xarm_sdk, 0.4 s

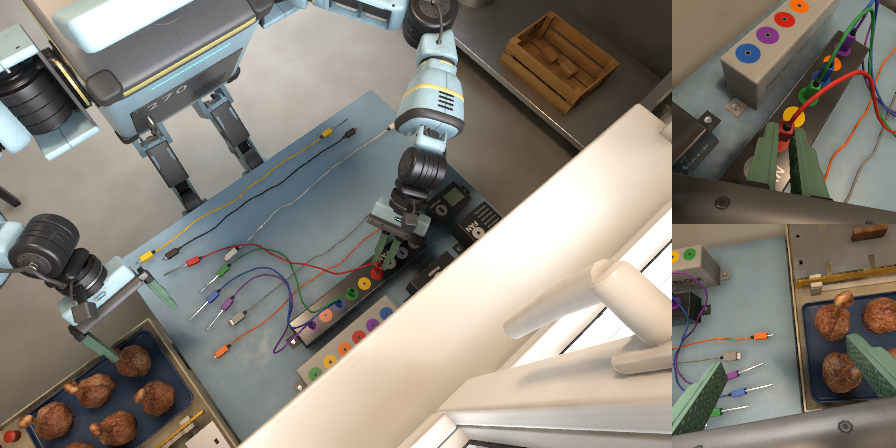R 476 -335 194, 57 6 -82, 10 -99 0, 110. L 627 88 89, 29 -64 -71, -91 -42 0, 12. Base. Camera 780 -191 991, -28 27 -92, 64 77 3
right.set_servo_cartesian([475.7, -334.9, 194.2, -179.8, -35.0, 5.9])
right.set_gripper_position(850)
left.set_servo_cartesian([627.1, 88.2, 88.5, 179.7, -44.8, -65.2])
left.set_gripper_position(91)
base.move(0.0, 0.0, 0.0)

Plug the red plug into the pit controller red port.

left.set_servo_cartesian([628.3, 87.2, 70.0, 179.6, -44.8, -65.2])
left.set_gripper_position(0)
base.move(0.1, 0.0, 0.0)
